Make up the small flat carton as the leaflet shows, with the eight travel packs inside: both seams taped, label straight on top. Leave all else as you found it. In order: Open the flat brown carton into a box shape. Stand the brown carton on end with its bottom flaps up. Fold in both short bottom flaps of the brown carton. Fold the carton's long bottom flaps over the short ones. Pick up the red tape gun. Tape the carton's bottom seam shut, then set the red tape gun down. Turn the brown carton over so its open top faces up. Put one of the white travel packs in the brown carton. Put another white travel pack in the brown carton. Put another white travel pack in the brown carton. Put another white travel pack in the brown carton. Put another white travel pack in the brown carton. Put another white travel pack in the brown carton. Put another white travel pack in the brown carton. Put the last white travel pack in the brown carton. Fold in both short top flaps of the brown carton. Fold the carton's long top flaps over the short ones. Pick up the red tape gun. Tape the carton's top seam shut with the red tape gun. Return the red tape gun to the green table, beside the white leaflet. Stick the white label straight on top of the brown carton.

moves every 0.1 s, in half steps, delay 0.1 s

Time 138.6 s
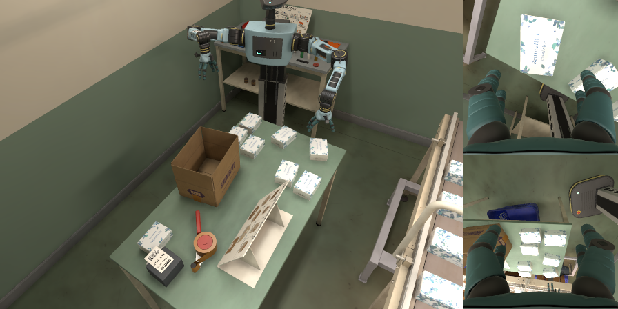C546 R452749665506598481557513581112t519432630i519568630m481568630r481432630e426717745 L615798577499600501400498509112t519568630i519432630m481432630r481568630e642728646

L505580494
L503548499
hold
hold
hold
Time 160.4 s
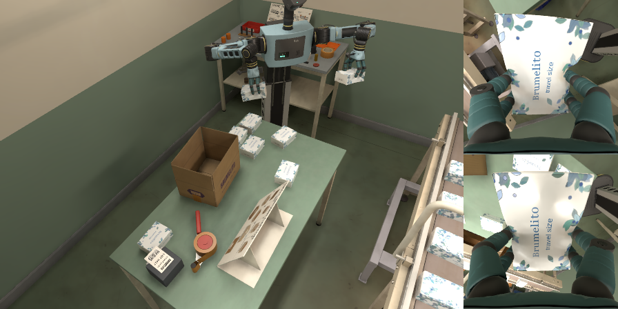C546 R516749621515598487509512599071t518459631i519546631m481546631r481455631e453718677 L662749651492598481453513588067t518541631i519458632m481457631r481544631e698719726

B463440502
B462439502
B461438502
B461438502
B461438502
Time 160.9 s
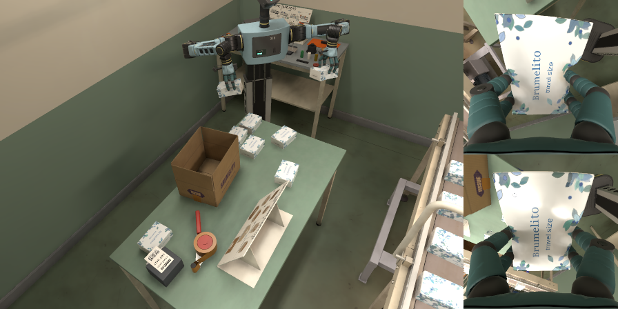C546 R480749634515598487508512599071t518459631i519546631m481546631r481455631e417718690 L626749665492598481453513587067t518541631i519458632m481457631r481544631e662719741

B461438502
B462439502
B463440502
B464442502
B465445502
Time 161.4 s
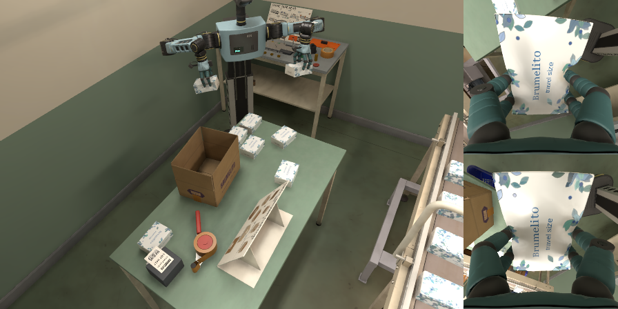C546 R445749647515598487508512599071t518459631i519546631m481546631r481455631e381718702 L590749679492598481452513587067t518541631i519458632m481457631r481544631e626719755

B467448502
B469451502
B472454501
B474458501
B477463501
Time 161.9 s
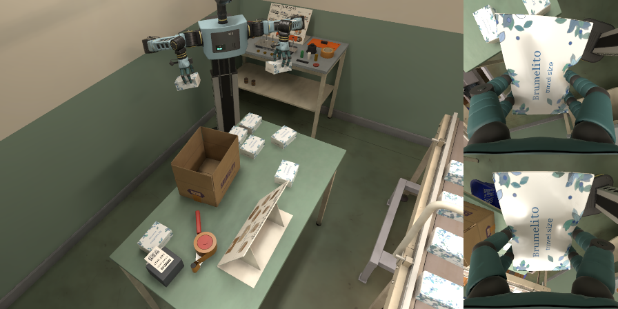C546 R417749657515598487507512599071t518459631i519546631m481546631r481455631e353718712 L562749689492598481452513587067t518541631i519458632m481457631r481544631e597719766

B480468501
B483472501
B485477501
B489483501
B492488501
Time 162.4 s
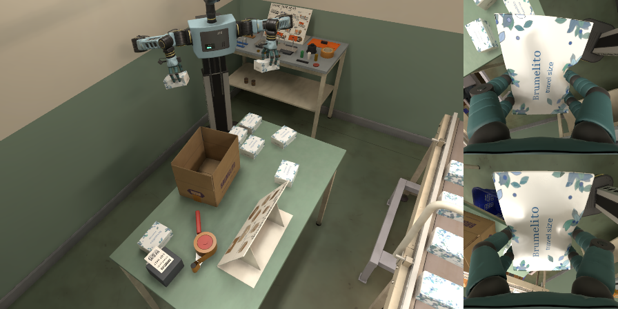C546 R401749662516598487507512599071t518459631i519546631m481546631r481455631e338718717 L546749695492598481451513586067t518541631i519458632m481457631r481544631e581719772

B496493500
hold
B504498500
B510496501
B515493501
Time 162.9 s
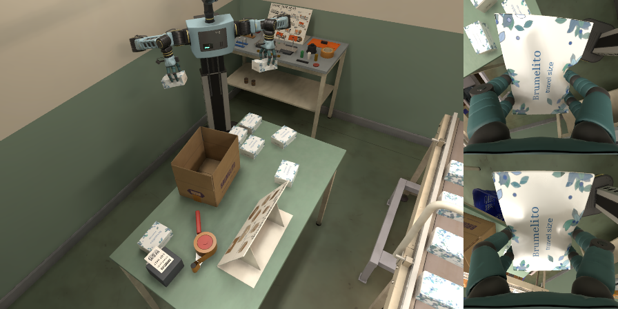C546 R400749662515598487507512599071t518459631i519546631m481546631r481455631e335718715 L545749695492598481451513586067t518541631i519458632m481457631r481544631e579719771

B520490500
B524487500
B529485501
B534483501
B538481501
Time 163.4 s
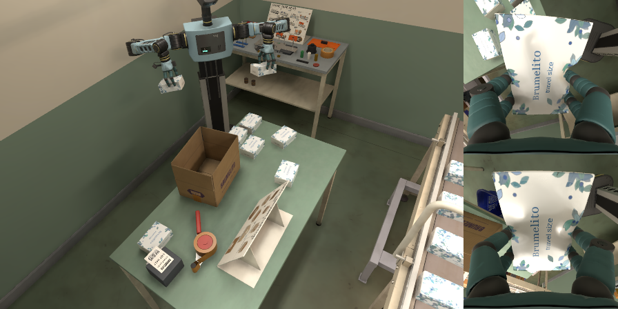C546 R396749646515598487506512599071t518459631i519546631m481546631r481455631e332718700 L541749679492598481451513586067t518541631i519458632m481457631r481544631e575719756

B542479502
B546477502
B549475502
B552474501
B554473501
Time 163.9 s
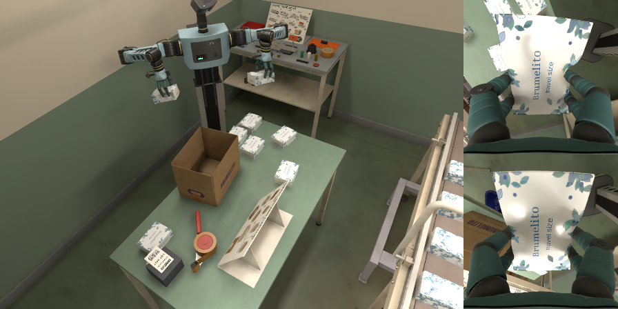C546 R390749618515598487506512599071t518459631i519546631m481546631r481455631e326718672 L535749652492598481450513586067t518541631i519458632m481457631r481544631e569719729

B557471502
B559470502
B560470502
B560470502
B561469502
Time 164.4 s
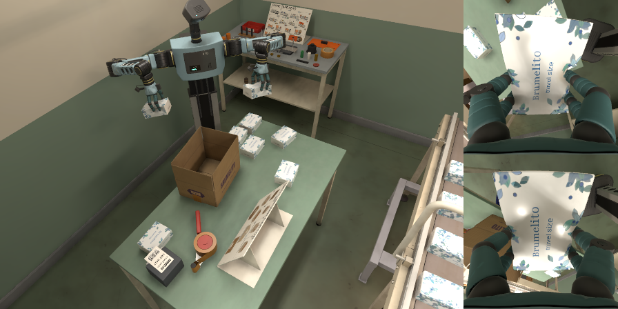C546 R384749586516598487505512599071t518459631i519546631m481546631r481455631e319718644 L528749622493598481450513586067t518541631i519458632m481457631r481544631e562719702

B561469502
B561469502
B560470502
B559471502
B557471502
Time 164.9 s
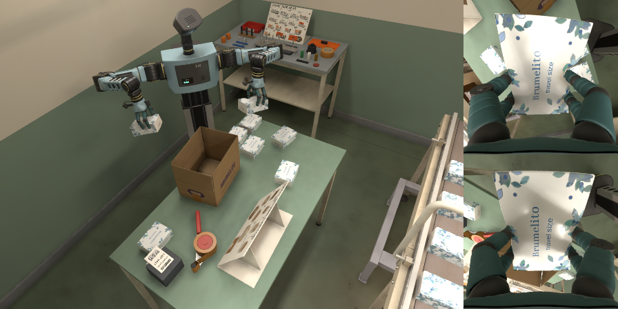C546 R375749547516598487504512599071t518459631i519546631m481546631r481455631e310718600 L520749583493598481449513585067t518541631i519458632m481457631r481544631e552719661

B554472502
B552474501
B549475501
B546477501
B542479502
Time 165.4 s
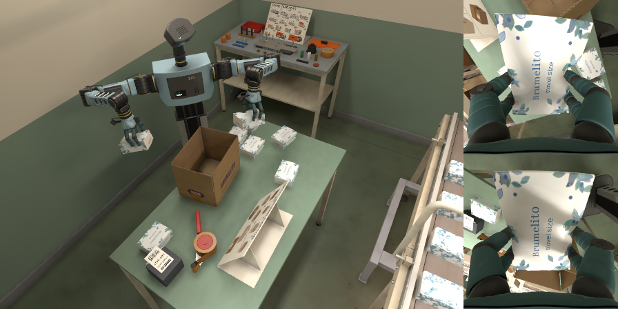C546 R370749519516598487504512599071t518459631i519546631m481546631r481455631e305718575 L514749556493598481449513585067t518541631i519458632m481457631r481544631e547719637

B538481502
B534483501
B529485501
B524487501
B520490501
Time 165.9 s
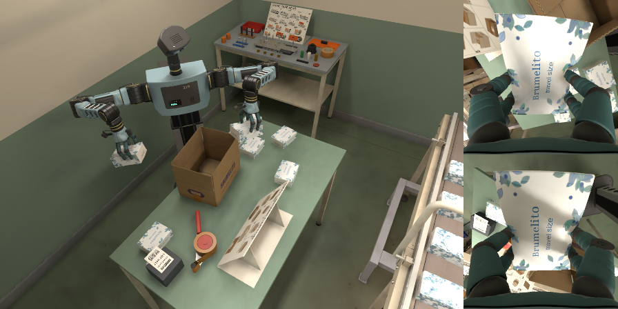C546 R366749498516598488503512599071t518459631i519546631m481546631r481455631e300718552 L510749536493598481448512585067t518541631i519458632m481457631r481544631e542719616

B515493500
B509495500
B504498500
hold
hold
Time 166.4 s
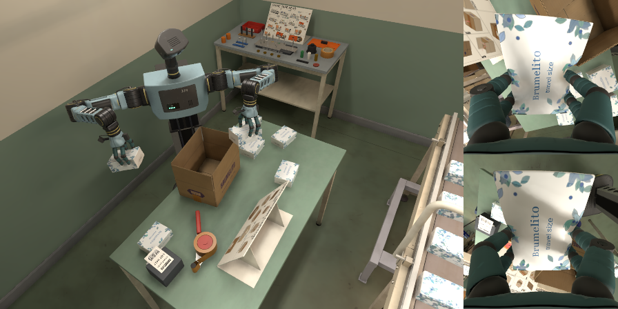C546 R365749492516598488503512599071t518459631i519546631m481546631r481455631e299718545 L509749530493598481448513585067t518541631i519458632m481457631r481544631e541719608

hold
hold
hold
hold
hold
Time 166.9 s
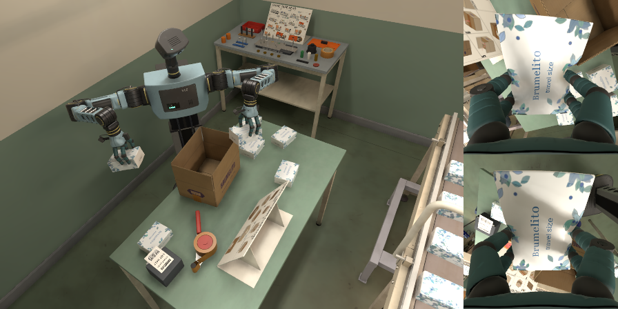C546 R365749492516598488503512599071t518459631i519546631m481546631r481455631e299718544 L509749530493598481448513585067t518541631i519458632m481457631r481544631e541719608

hold
B499499499
B492494492
B482486482
B477481477
